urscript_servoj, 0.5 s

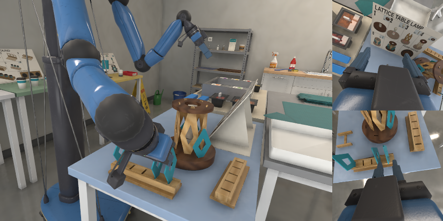R joints 47 35 50 40 -109 -117, 499 -463 143, 19 70 -69, 97 -26 0, 28. L joints -2 18 128 0 -105 0, 581 200 375, 65 -2 -76, -3 -100 0, 94. Torso joints 732. Camera 580 -894 409, -17 94 -31, 98 20 7
servoj([0.8179, 0.6162, 0.8704, 0.7048, -1.9007, -2.0356]) # right
rq_move(178) # right
servoj([-0.0312, 0.3124, 2.2316, 0.0010, -1.8316, 0.0024]) # left
rq_move(0) # left
set_torso([0.732])

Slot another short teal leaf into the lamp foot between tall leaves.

servoj([0.8196, 0.6503, 0.7216, 0.6824, -1.8135, -2.1135]) # right
